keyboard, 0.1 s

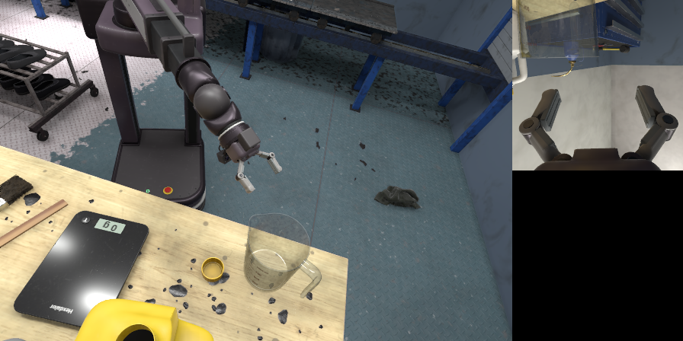R 90 451 362, 64 43 -64, 70 3 71, 70. Camera 629, 12 75 65, 99 -15 0

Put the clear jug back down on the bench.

esc
